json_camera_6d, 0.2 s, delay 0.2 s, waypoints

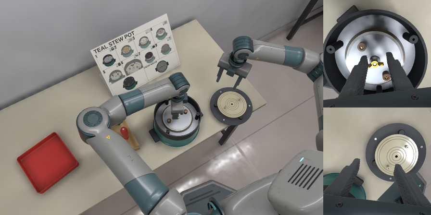R 305 -116 1207, 0 42 91, 87 44 -21, 72. L 60 22 1189, 0 42 91, -4 -91 42, 39. Base. Camera 1227, 0 -42 -91
{"right": {"position": [0.305, -0.116, 1.207], "rotation": [0.487, -0.792, 0.369, 0.873, 0.442, -0.206], "gripper": 0.072}, "left": {"position": [0.060, 0.022, 1.189], "rotation": [-0.999, 0.034, -0.018, -0.038, -0.907, 0.420], "gripper": 0.039}, "base": [0.000, 0.000, 0.000]}

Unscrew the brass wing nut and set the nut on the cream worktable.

{"right": {"position": [0.306, -0.117, 1.207], "rotation": [0.487, -0.791, 0.369, 0.873, 0.442, -0.205], "gripper": 0.072}, "left": {"position": [0.073, 0.028, 1.187], "rotation": [-0.999, 0.034, -0.018, -0.038, -0.906, 0.421], "gripper": 0.000}, "base": [0.000, 0.000, -0.001]}
